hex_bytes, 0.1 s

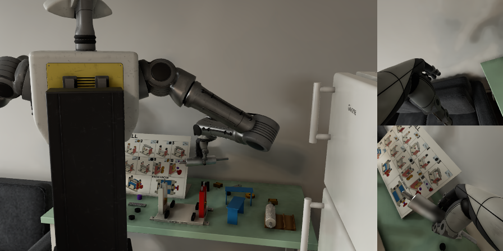R 67 522 1652, 0 100 0, -31 0 95, 33, tips 15 26 134, 25 75 135, 6 75 136, -11 75 131. L -689 306 1704, 0 100 0, 23 0 -97, 104, tips 9 10 133, 25 -112 135, 7 -113 135, -11 -113 131. Base. Camera 707, 0 21 98, 100 -1 0

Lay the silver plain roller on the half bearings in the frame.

800800800800800800D348008008008008008008008008008008008008008008008008008000008008008008008008008008008008008008008008017FC
